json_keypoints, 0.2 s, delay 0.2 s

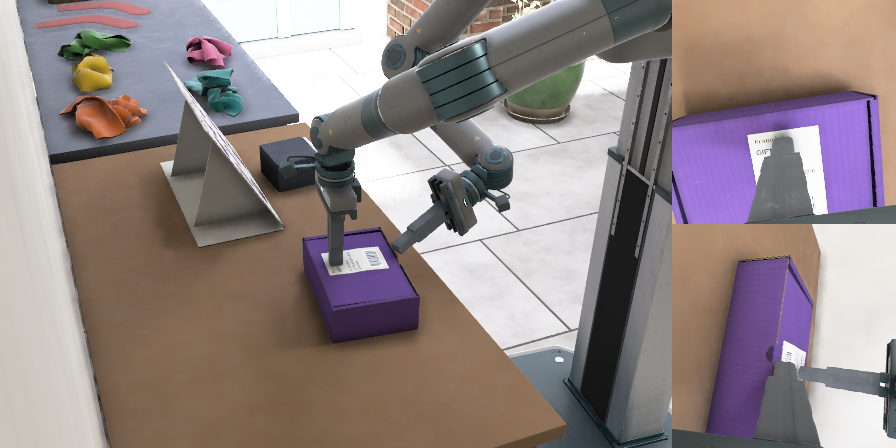R 466 28 92, 88 32 -35, 38 -1 93, 0. L 594 29 87, 1 0 -100, -3 -100 0, 0. Base. Camera 936 1283 959, -23 -82 -52, -96 27 -1
{"right": {"points": [360.4, -9.9, 133.9, 462.2, 28.6, 82.3, 469.7, 28.3, 100.8]}, "left": {"points": [593.4, 28.6, 207.5, 594.1, 19.1, 87.4, 594.7, 39.1, 87.5]}, "base": [0.0, 0.0, 0.000]}

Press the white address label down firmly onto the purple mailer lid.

{"right": {"points": [350.4, -0.2, 100.0, 452.0, 38.3, 48.0, 459.7, 38.0, 67.0]}, "left": {"points": [575.6, 29.3, 201.3, 575.5, 19.5, 81.3, 576.2, 39.5, 81.3]}}
